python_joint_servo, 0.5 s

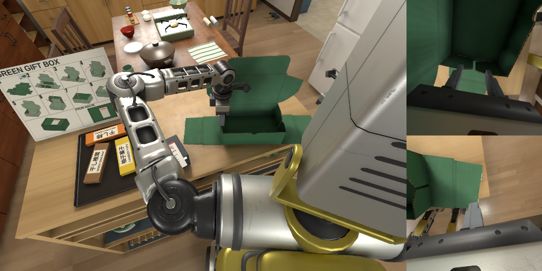R joints 87 52 -86 102 86 -92 27, 456 -244 97, 3 -2 -100, 38 -93 3, 0. L joints 101 35 -107 98 98 -78 -28, 457 140 84, 1 0 -100, -100 -2 -1, 49. Torso joints 401. Base. Camera -43 149 662, 58 8 -81, 7 -100 -5
right.servo_j([1.516, 0.910, -1.496, 1.775, 1.508, -1.603, 0.474])
right.gripper.move(0.000)
left.servo_j([1.766, 0.612, -1.869, 1.709, 1.702, -1.363, -0.490])
left.gripper.move(0.049)
torso.move(0.401)
base.move(0.000, 0.000, 0.000)

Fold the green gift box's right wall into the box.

right.servo_j([1.435, 0.939, -1.570, 1.663, 1.479, -1.474, 0.702])
left.servo_j([1.757, 0.610, -1.876, 1.703, 1.700, -1.358, -0.494])
left.gripper.move(0.050)
torso.move(0.398)
